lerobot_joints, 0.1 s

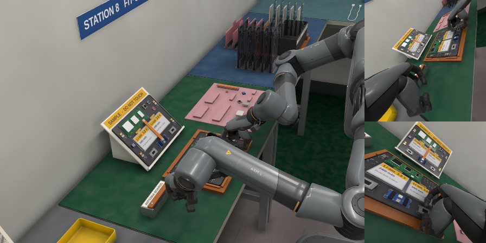R joints 55 24 -80 115 21 -106 110, 453 62 15, 2 0 -100, 96 -26 1, 4, tips 17 31 107, 25 60 108, 6 45 63, -14 43 57. L joints -2 67 11 106 91 -74 -36, 500 428 76, 0 -1 -100, -70 71 -1, 9, tips 17 -28 107, 26 -64 109, 6 -44 74, -13 -40 66. Torso joints 586. Base. Camera 184 1219 869, 31 -79 -53, -94 -34 -5
{"right_j1.pos": 55.3, "right_j2.pos": 24.4, "right_j3.pos": -80.0, "right_j4.pos": 115.4, "right_j5.pos": 21.4, "right_j6.pos": -105.7, "right_j7.pos": 109.8, "right_grip.pos": 4, "right_thumb_x.pos": 16.5, "right_thumb_y.pos": 31.4, "right_thumb_z.pos": 106.7, "right_index_x.pos": 25.1, "right_index_y.pos": 59.7, "right_index_z.pos": 108.3, "right_middle_x.pos": 5.6, "right_middle_y.pos": 44.6, "right_middle_z.pos": 63.2, "right_ring_x.pos": -13.5, "right_ring_y.pos": 42.6, "right_ring_z.pos": 56.7, "left_j1.pos": -2.1, "left_j2.pos": 66.9, "left_j3.pos": 11.3, "left_j4.pos": 106.1, "left_j5.pos": 91.4, "left_j6.pos": -73.9, "left_j7.pos": -35.6, "left_grip.pos": 10, "left_thumb_x.pos": 17.3, "left_thumb_y.pos": -28.2, "left_thumb_z.pos": 107.5, "left_index_x.pos": 25.5, "left_index_y.pos": -64.3, "left_index_z.pos": 108.9, "left_middle_x.pos": 5.6, "left_middle_y.pos": -43.7, "left_middle_z.pos": 74.4, "left_ring_x.pos": -13.1, "left_ring_y.pos": -40.5, "left_ring_z.pos": 66.4, "t1.pos": 586.0, "forward.pos": 0.0, "left.pos": 0.0, "turn_left.pos": 0.0}

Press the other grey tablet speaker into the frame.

{"right_j1.pos": 55.4, "right_j2.pos": 24.2, "right_j3.pos": -79.6, "right_j4.pos": 115.4, "right_j5.pos": 22.0, "right_j6.pos": -106.1, "right_j7.pos": 109.4, "right_grip.pos": 5, "right_thumb_x.pos": 16.5, "right_thumb_y.pos": 29.8, "right_thumb_z.pos": 106.2, "right_index_x.pos": 25.1, "right_index_y.pos": 60.7, "right_index_z.pos": 108.3, "right_middle_x.pos": 5.6, "right_middle_y.pos": 44.6, "right_middle_z.pos": 63.1, "right_ring_x.pos": -13.5, "right_ring_y.pos": 42.7, "right_ring_z.pos": 56.8, "left_j1.pos": -2.1, "left_j2.pos": 67.0, "left_j3.pos": 11.4, "left_j4.pos": 106.2, "left_j5.pos": 91.4, "left_j6.pos": -73.9, "left_j7.pos": -35.6, "left_grip.pos": 10, "left_thumb_x.pos": 17.4, "left_thumb_y.pos": -28.3, "left_thumb_z.pos": 107.5, "left_index_x.pos": 25.9, "left_index_y.pos": -64.3, "left_index_z.pos": 108.9, "left_middle_x.pos": 5.6, "left_middle_y.pos": -43.7, "left_middle_z.pos": 74.5, "left_ring_x.pos": -13.2, "left_ring_y.pos": -40.5, "left_ring_z.pos": 66.5, "t1.pos": 585.8, "forward.pos": 0.0, "left.pos": 0.0, "turn_left.pos": 0.0}
